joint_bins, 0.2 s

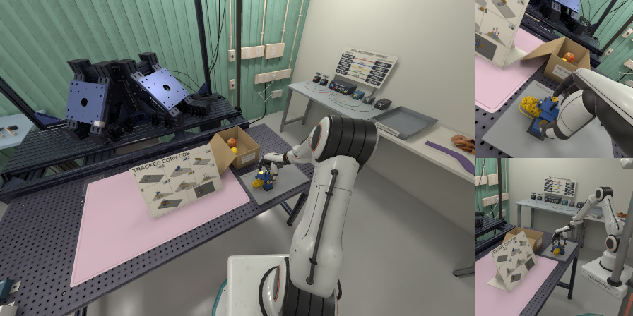R joints 18 34 107 -104 -45 95, 633 -35 94, -10 17 -98, 86 51 0, 55, tips 24 14 177, 22 118 178, 9 62 105, -14 58 94, -30 55 84. Torso joints 579. Base. Camera 23 154 848, 71 -2 -70, -3 -100 0

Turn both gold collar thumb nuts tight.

129 141 107 114 97 130 112 127 126 128 128 130 128 128 128 128 128 128 128 128 128 128 128 128 128 128
